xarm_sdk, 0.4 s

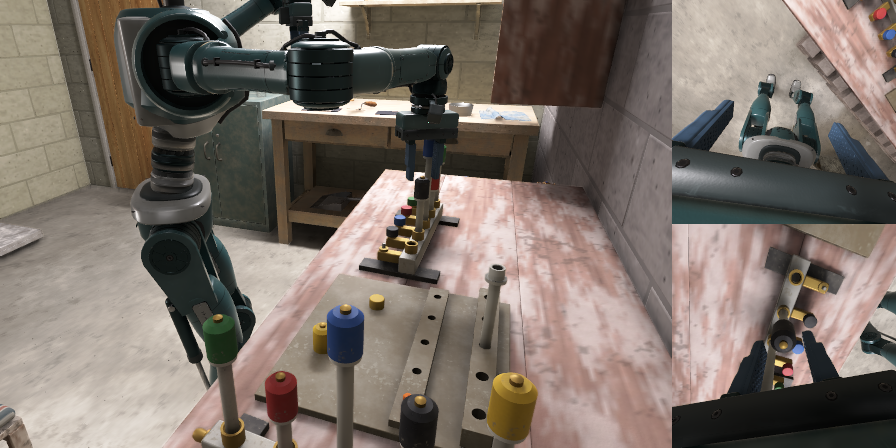R 478 -305 190, 0 0 -100, -100 7 0, 42. L 301 59 389, 0 0 -100, 0 -100 0, 110. Base. Camera 96 -1094 458, 23 89 -40, 97 -25 0
right.set_servo_cartesian([478.1, -305.4, 190.4, 179.8, 0.0, -93.8])
right.set_gripper_position(327)
left.set_servo_cartesian([301.1, 59.3, 389.4, 180.0, 0.0, 0.0])
left.set_gripper_position(850)
base.move(0.0, 0.0, 0.0)

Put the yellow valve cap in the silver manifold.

right.set_servo_cartesian([456.2, -345.3, 190.7, 179.7, 0.0, -93.8])
left.set_servo_cartesian([301.3, 59.5, 389.4, 180.0, 0.0, 0.0])
base.move(0.1, 0.0, 0.0)
